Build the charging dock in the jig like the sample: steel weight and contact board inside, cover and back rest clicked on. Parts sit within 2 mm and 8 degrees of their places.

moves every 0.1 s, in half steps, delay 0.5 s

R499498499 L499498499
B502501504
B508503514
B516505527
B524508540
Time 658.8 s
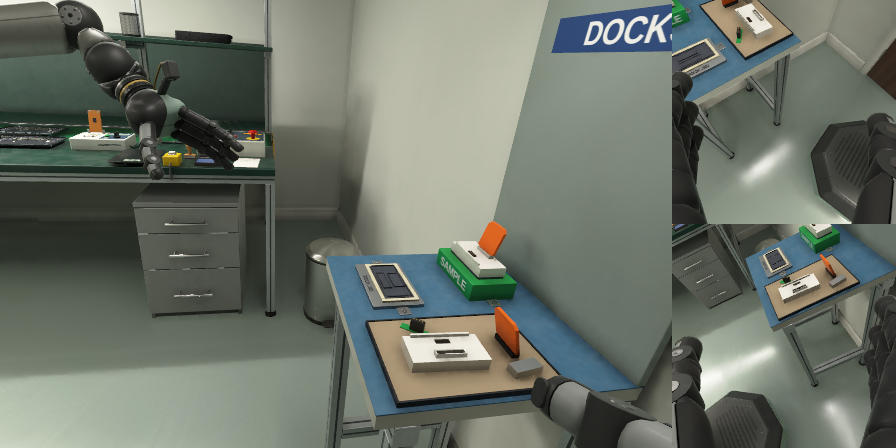C523 R542526275503542591597521487126t500425645i523574647m500574647r477574647e477515176 L446534401571555457448500414126t500576645i523426647m500426647r477426647e332500392

R503502506 B531511551
B537514560
B541516569
B543517574
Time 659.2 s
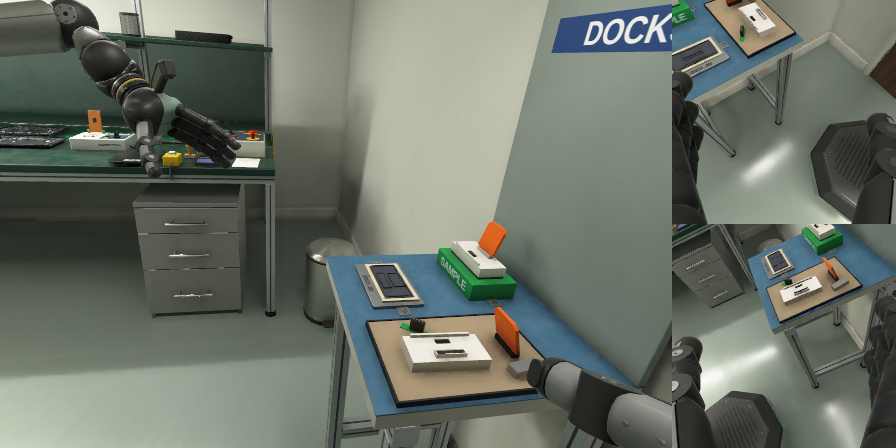C523 R544526282499542591597521492126t500425645i523574647m500574647r477574647e484515181 L443533404573555460452500412126t500576645i523426647m500426647r477426647e330500392

B544517575
B544517574
B541516571
B538514565
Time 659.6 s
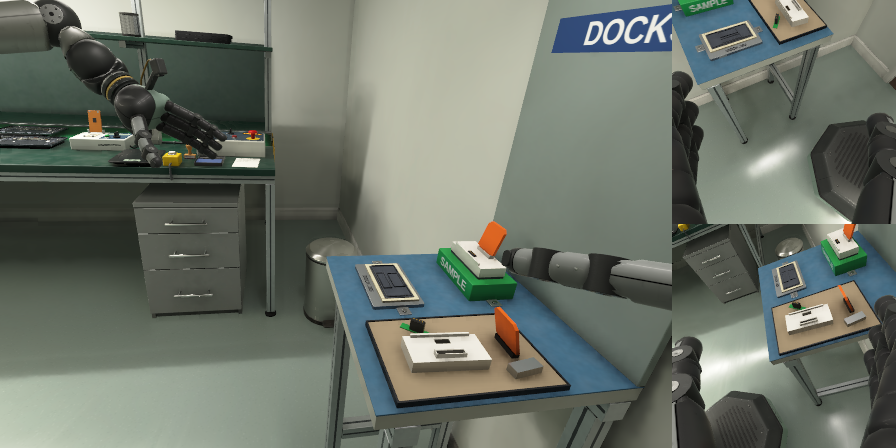C523 R554526320483542589597521509126t500425645i523574647m500574647r477574647e512515209 L433534421579555473468500405126t500576645i523426647m500426647r477426647e323500389

B533512558
B528511548
B521508536
B514505523
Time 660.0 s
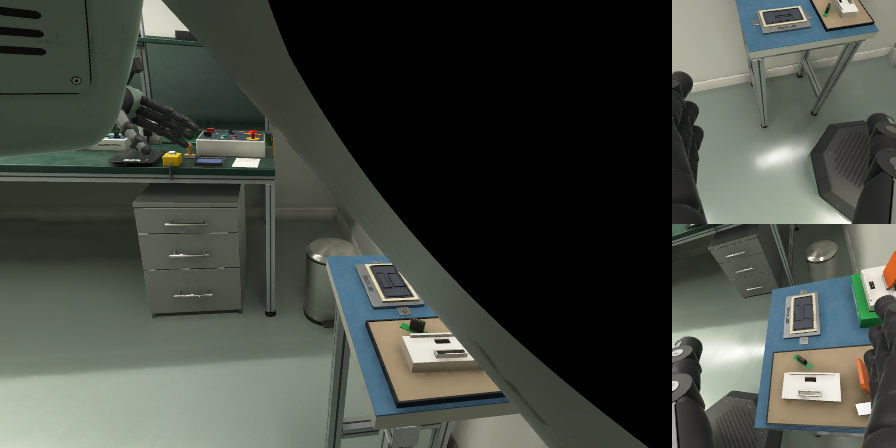C523 R556526368463542583593521530126t500425645i523574647m500574647r477574647e539515250 L415534440583555491490500401126t500576645i523426647m500426647r477426647e315500384

B505501509
hold
hold
hold
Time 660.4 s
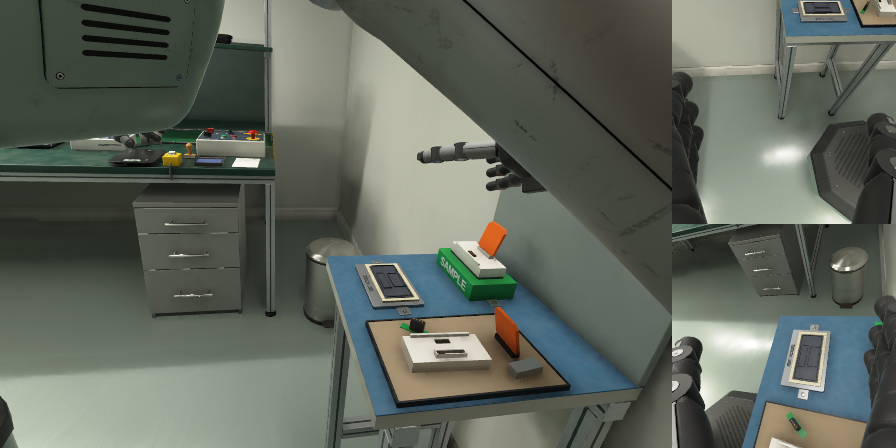C523 R551526399452542577587521544126t500425645i523574647m500574647r477574647e552515280 L401534450583555504505500400126t500576645i523426647m500426647r477426647e310500379

hold
hold
hold
hold
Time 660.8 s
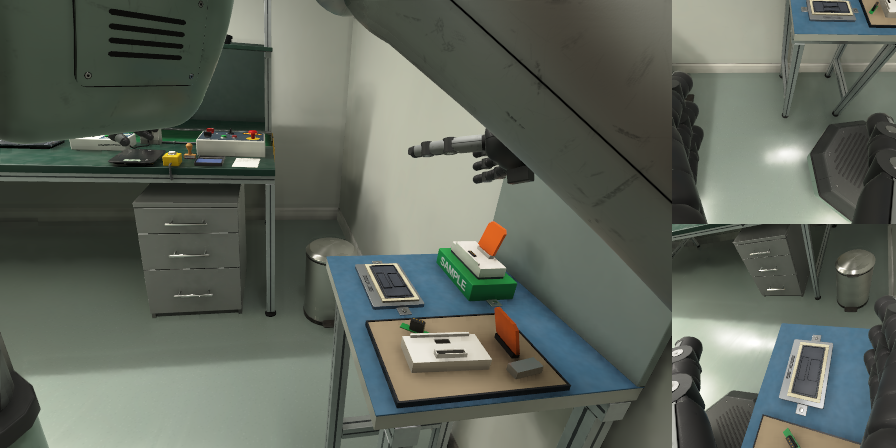C523 R550526401450542576587521545126t500425645i523574647m500574647r477574647e553515283 L399534449583555505506500400126t500576645i523426647m500426647r477426647e310500378

hold
hold
hold
Ri500505498r500505498
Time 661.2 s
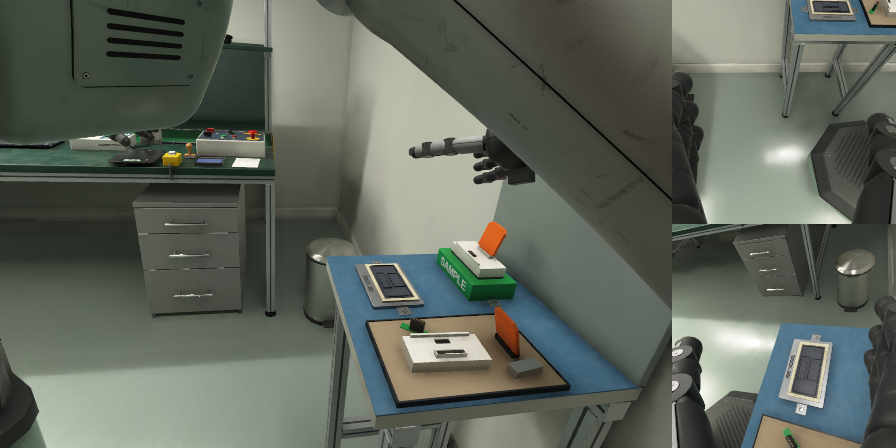C523 R550526402450542576587521545126t500425645i523574647m500574647r477574647e553515283 L399534450583555505506500400126t500576645i523426647m500426647r477426647e310500379

Ri500514493r500514493
Ri500523487r500523487
hold
Ri500513491r500513491
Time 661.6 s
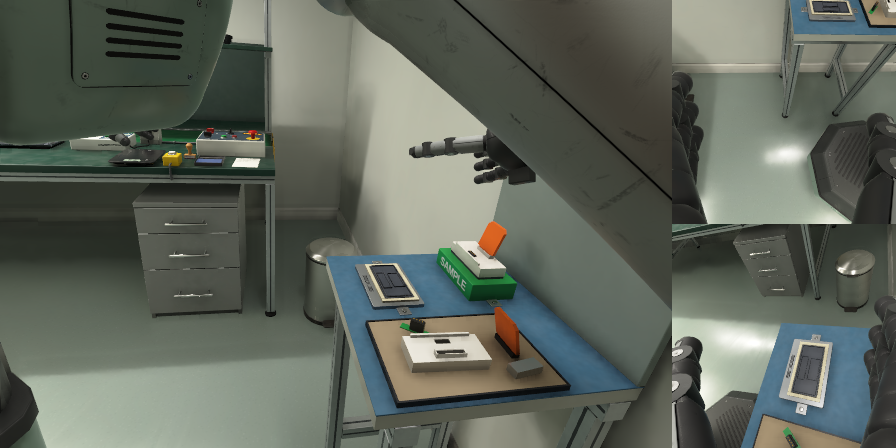C523 R550526402450542576587521545126t500425645i523574647m500574647r477574647e553515283 L399534450583555505506500400126t500576645i523426647m500426647r477426647e310500378

Ri500509493r500509493
hold
hold
Ri500501499r500501499
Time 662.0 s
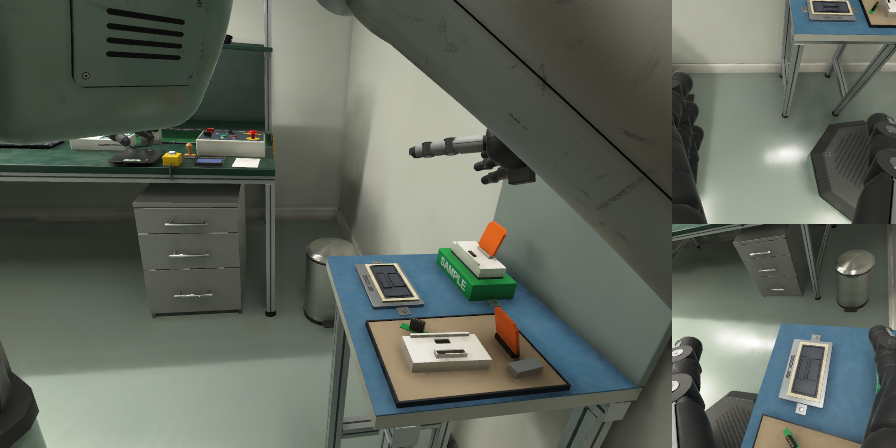C523 R550526402451542576587521545126t500425645i523593636m500574647r477593636e553515283 L399534450583555505506500400126t500576645i523426647m500426647r477426647e310500378

R499498499
R496498501500498500500
R493500507500496497500
R488500511499494496500e515486508
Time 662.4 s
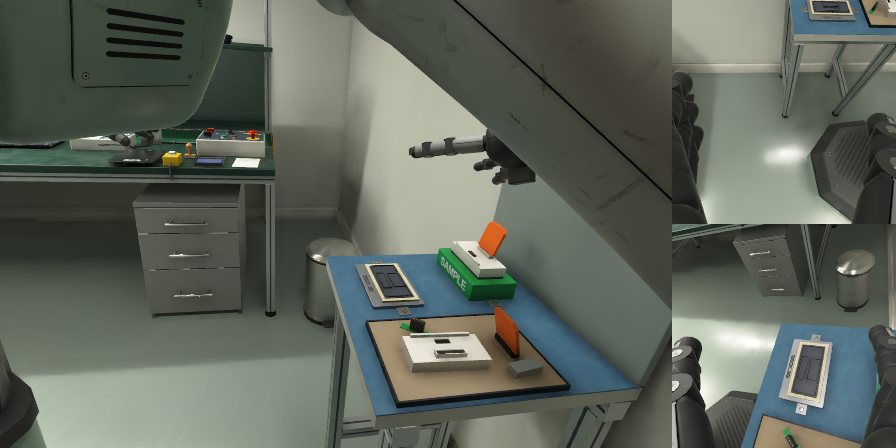C523 R550526402450542576587521545126t500424645i523602630m500574647r477602630e553515283 L399534450583555505506500400126t500576645i523426647m500426647r477426647e310500378

R485502514499494496500e519480509
R484502515499492493500e521478511
R482504516497490491500e524476514
R482508516497490491500e526472516
R483512514496490490500e526466514
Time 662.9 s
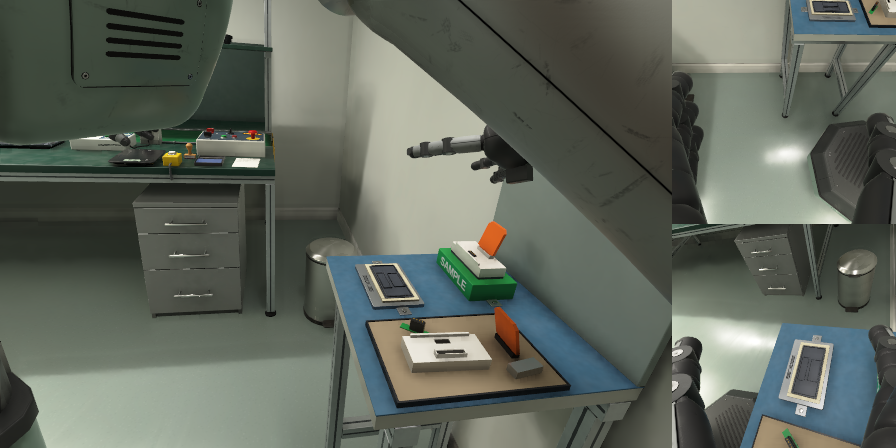C523 R549526404449543575586520547126t500424645i523602629m500574647r477602629e555513285 L399534450583555505506500400126t500576645i523426647m500426647r477426647e310500378

R484514512496490490500e528462512
R487518507495490489500e528458512
R493522501493492487500e528452509
R499524496493492487500e525448507
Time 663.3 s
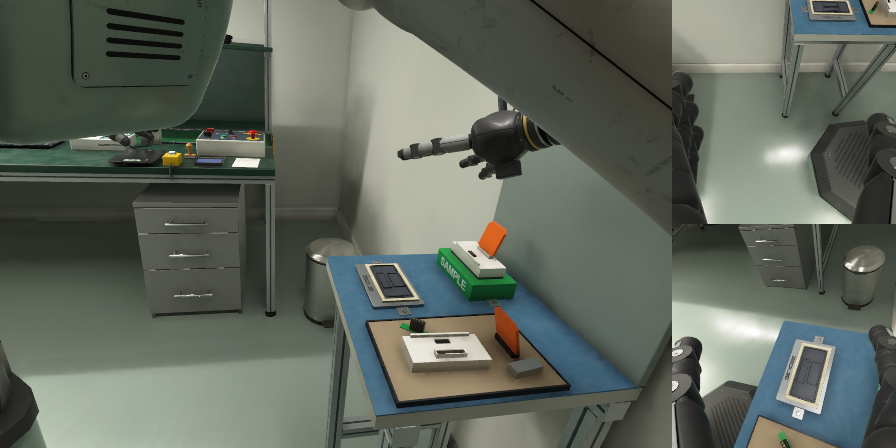C523 R545528408447547570583516553126t500424645i523602629m500574647r477602629e560508288 L399534450583555505506500400126t500576645i523426647m500426647r477426647e310500378

R506528489492494486500e524446505
R516532482491496487500e520444498
R523534475491500487500e517444495
R532534467489502485500e513444491
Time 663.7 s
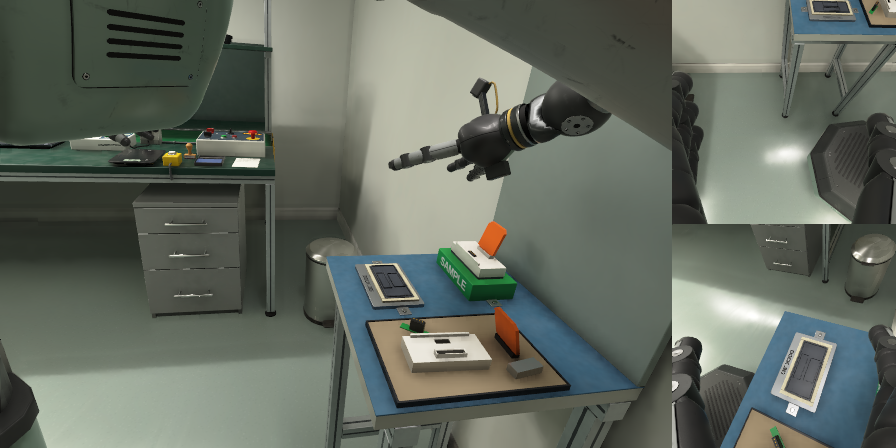C523 R542532410446555564581511558126t500424645i523602629m500574647r477602629e566499290 L399534450583555505506500400126t500576645i523426647m500426647r477426647e310500378

R538536459489504485500e508444482
R544534453491506487500e504444477
R549532446492508488500e499448473
R553530442490510490500e497452473
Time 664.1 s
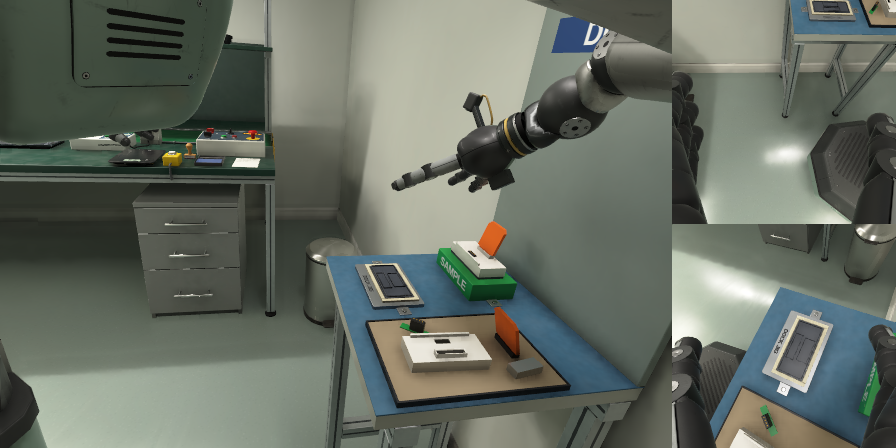C523 R545540407450564558580507560126t500424645i523602629m500574647r477602629e571487290 L399534450583555505506500400126t500576645i523426647m500426647r477426647e310500378

R553530437490510490500e494456470
R552526435492512491500
R546526432493514493500
R542524431495514494500
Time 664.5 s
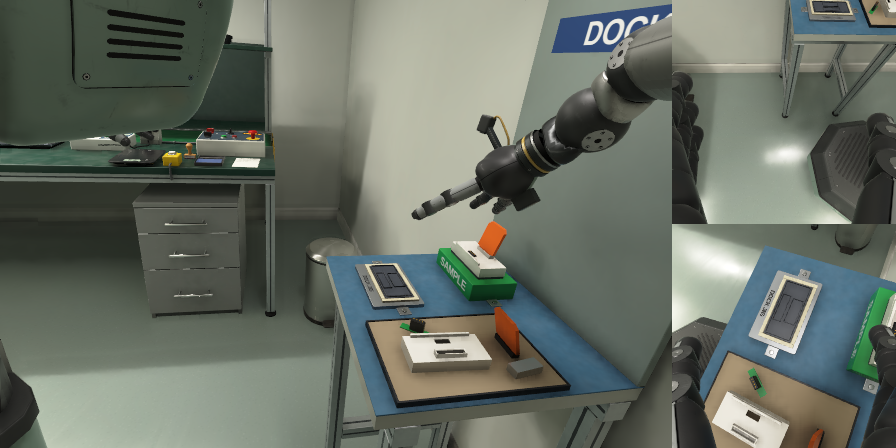C523 R555547397459573555583504556126t500424645i523602629m500574647r477602629e572475285 L399534450583555505506500400126t500576645i523426647m500426647r477426647e310501378

R539520433495514494500e481476465 Le500500500
R535518438496514496500e481486465
R533518439497514497500e481486463
R525518441497514497500e480490470
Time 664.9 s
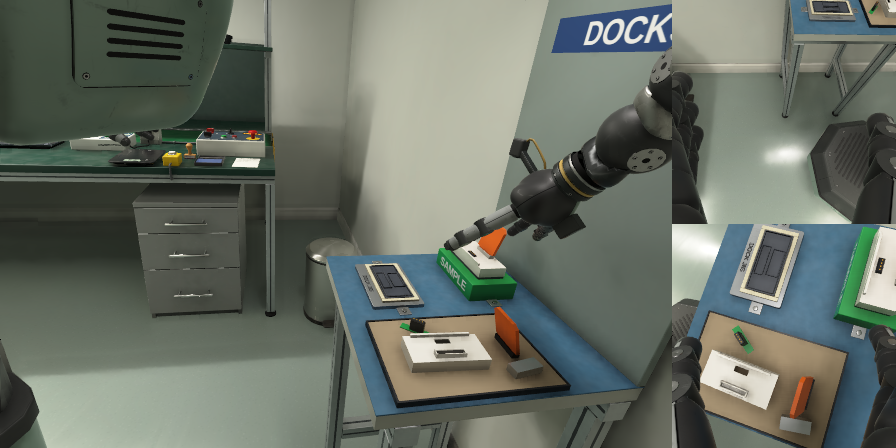C523 R567554383469579553588502548126t500424645i523602629m500574647r477602629e569466278 L399534450583555505506500400126t500576645i523426647m500426647r477426647e310500378

R517514451497512497500e482490475
R514510459499510499500e485492478
R507510466499508501500e488498484
R505506476500506500500
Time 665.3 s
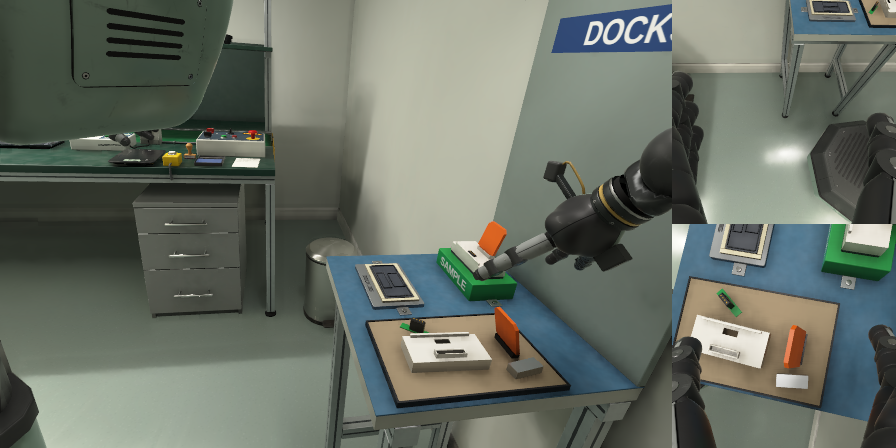C523 R575558370477581554592500539126t500424645i523602629m500574647r477602629e565461271 L399534450583555505506500400126t500576645i523426647m500426647r477426647e310500379

R503504483
hold
hold
hold
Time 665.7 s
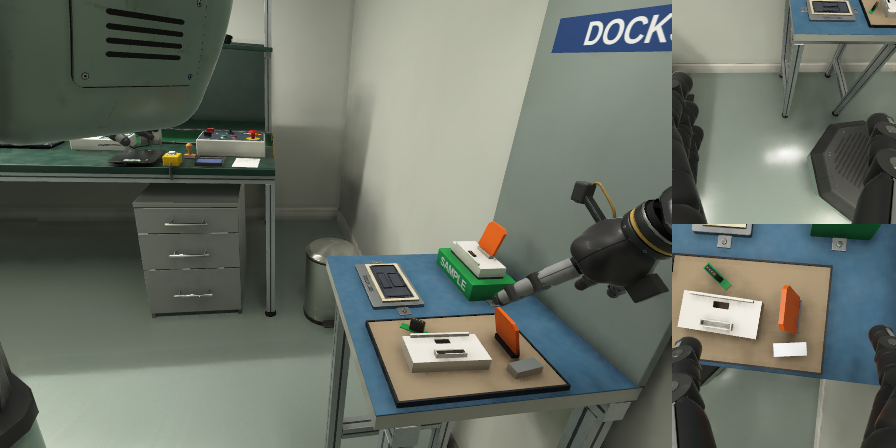C523 R579562361482582555595500531126t500424645i523602629m500574647r477602629e562460266 L399534450583555505506500400126t500576645i523426647m500426647r477426647e310500379

hold
hold
R497498497
hold
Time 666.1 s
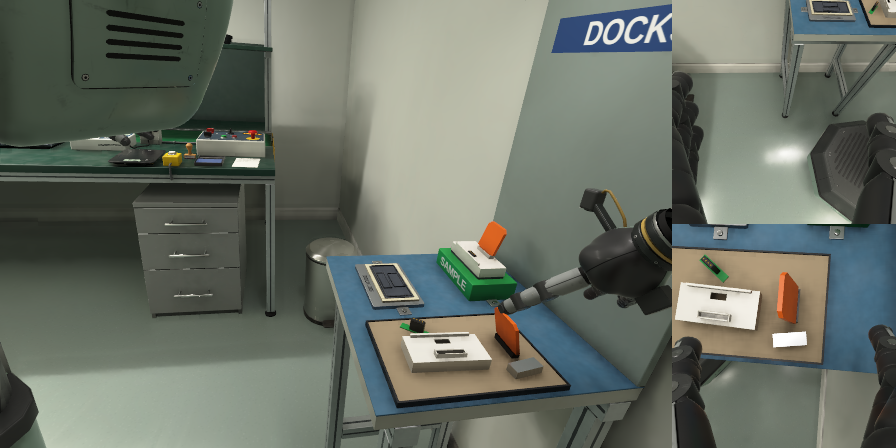C523 R579562359482582555595500531126t500424645i523602629m500574647r477602629e561459265 L399534450583555505506500400126t500576645i523426647m500426647r477426647e310501379

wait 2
R500508500t500503500m500497500
R499522501t500507500m500494500
R499538501t500509500m500491500
R500552503t500510500m500490500
R500560503t500510500m500489500
R500562503499502499500t500508500m500489500
R500554503t500506499m500489499
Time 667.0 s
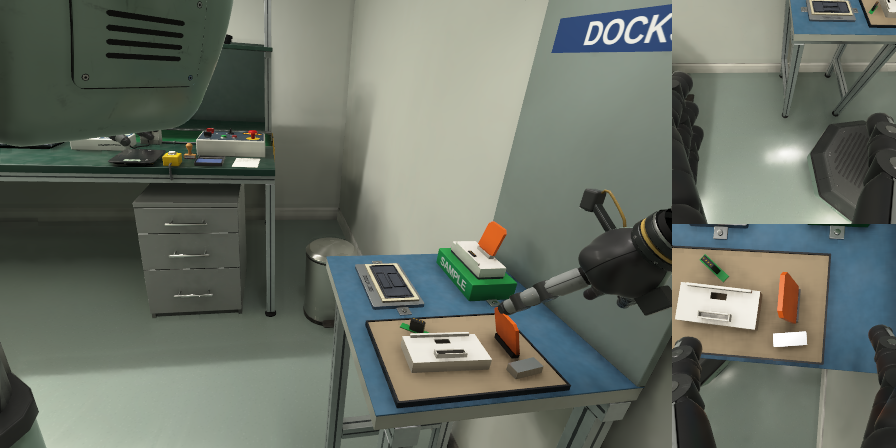C523 R579563359482582555595500531126t500426645i523602629m500572647r477602629e562460266 L399534450583555505506500400126t500576645i523426647m500426647r477426647e310501379

R500540503t500506499m500489499
R499524499t500506500m500489500
R499512499t500507500m500489500
Rt500508500m500494500
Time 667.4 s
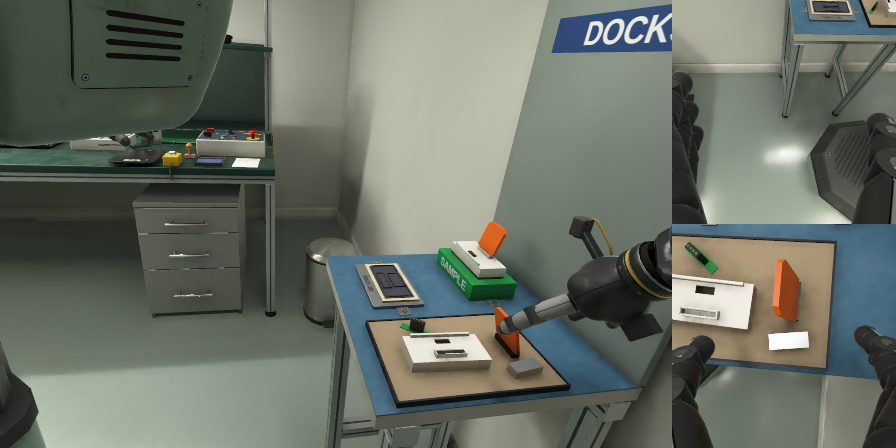C523 R579575360482582554595500531104t500438646i523602629m500559647r477602629e566465272 L399534450583555505506500400126t500576645i523426647m500426647r477426647e310501379

Rt500509500m500495500
Rt500509499m500497500
Rt500509499m500497500
Rt500501500m500493500
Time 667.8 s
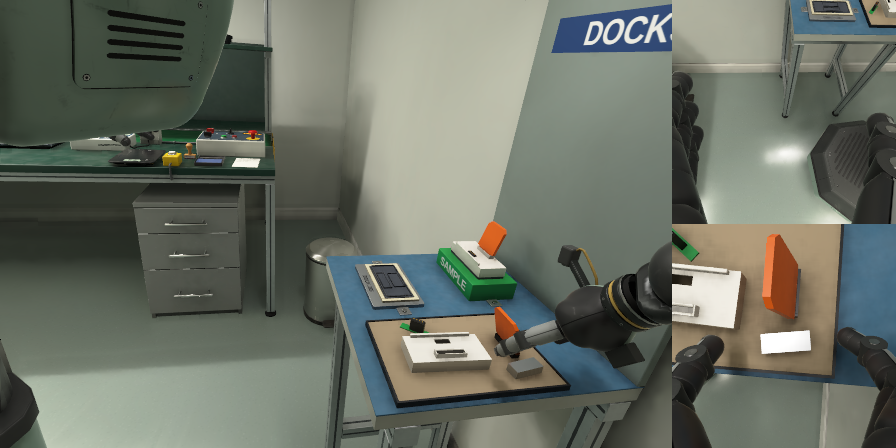C523 R579583361483582554595500530082t500445645i523602629m500544647r477602629e567468275 L399534450583555505506500400126t500576645i523426647m500426647r477426647e310501379

Rt500514499i500496503m500474494r500496503
R500500500t500499500i500500499m500501500r500500499
R500512500503498500500t500502500i500501499m500507501r500501499
R500524500t500503500m500511502
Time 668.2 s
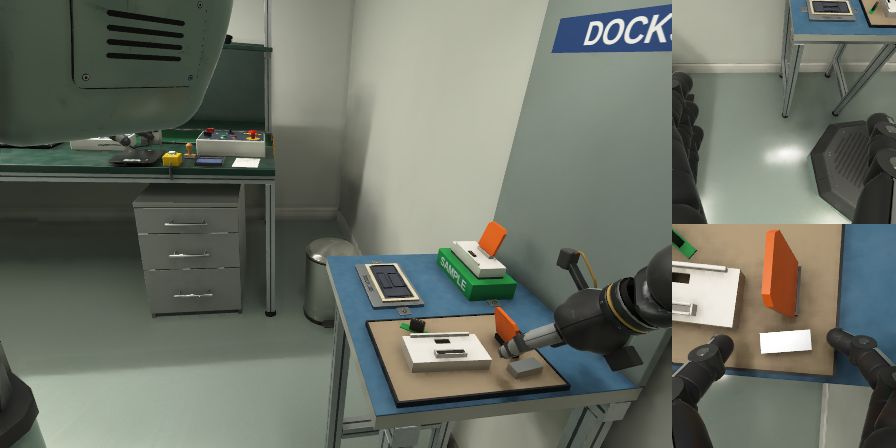C523 R579584361483582554595500530069t500453645i523602629m500540646r477602629e568468275 L399534450583555505506500400126t500576645i523426647m500426647r477426647e310501379

R499530499t500501500m500506500
R499528499m500502500
R499522499
R499516499
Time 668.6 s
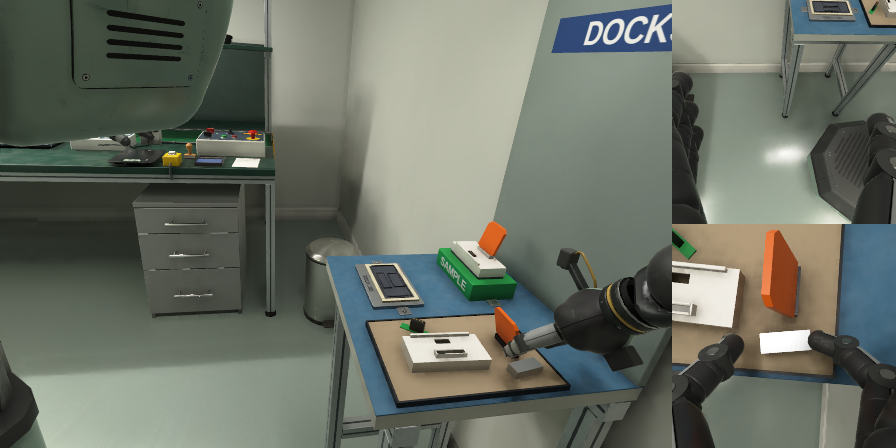C523 R580584361483582554595500530051t500460645i523600631m500529645r477600631e568468276 L399534450583555505506500400126t500576645i523426647m500426647r477426647e310501379

R499510499
R499506499
hold
hold
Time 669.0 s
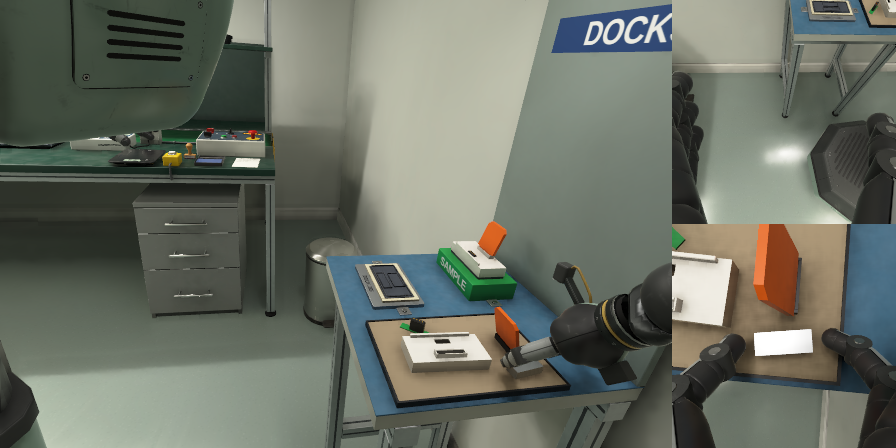C523 R580591361482582555595500531060t500460645i523603629m500538646r477603629e569472279 L399534450583555505506500400126t500576645i523426647m500426647r477426647e310501379

hold
Rt500503500m500497500
Rt500505500m500495500
hold
